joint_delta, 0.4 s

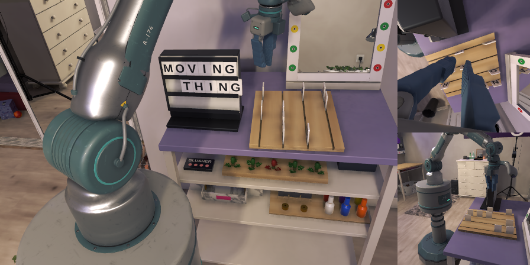R joints 1 39 80 5 61 95, 667 10 204, 1 8 -100, 99 -15 -1, 18. Torso joints 162. Camera -179 -437 638, 60 54 -58, 61 -79 -11

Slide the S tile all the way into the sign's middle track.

R488554432494499690500
